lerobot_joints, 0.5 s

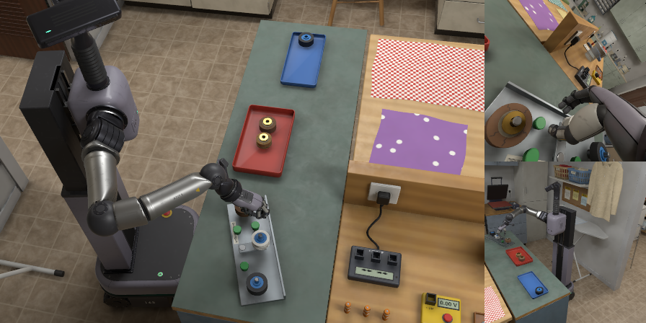R joints 130 82 51 114 -112 -62 49, 492 -320 994, 0 0 -100, 98 -20 0, 30, tips 13 18 104, 20 61 105, 6 61 105, -9 34 55. Torso joints 776. Base. Camera 563 -1171 2381, -6 60 -80, 100 1 -7
{"j1.pos": 130.0, "j2.pos": 82.5, "j3.pos": 51.5, "j4.pos": 114.2, "j5.pos": -112.0, "j6.pos": -62.4, "j7.pos": 48.8, "grip.pos": 37, "thumb_x.pos": 12.7, "thumb_y.pos": 18.3, "thumb_z.pos": 104.1, "index_x.pos": 19.6, "index_y.pos": 60.6, "index_z.pos": 105.1, "middle_x.pos": 5.7, "middle_y.pos": 60.9, "middle_z.pos": 105.4, "ring_x.pos": -8.8, "ring_y.pos": 34.0, "ring_z.pos": 55.4, "t1.pos": 776.5, "forward.pos": 0.0, "left.pos": 0.0, "turn_left.pos": 0.0}

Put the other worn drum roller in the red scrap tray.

{"j1.pos": 132.8, "j2.pos": 81.2, "j3.pos": 53.2, "j4.pos": 124.0, "j5.pos": -113.6, "j6.pos": -71.6, "j7.pos": 60.8, "grip.pos": 84, "thumb_x.pos": 12.6, "thumb_y.pos": -1.5, "thumb_z.pos": 104.2, "index_x.pos": 19.6, "index_y.pos": 79.7, "index_z.pos": 105.2, "middle_x.pos": 5.7, "middle_y.pos": 79.7, "middle_z.pos": 105.4, "ring_x.pos": -8.8, "ring_y.pos": 34.1, "ring_z.pos": 54.9, "t1.pos": 776.6, "forward.pos": 0.0, "left.pos": -0.1, "turn_left.pos": 0.0}
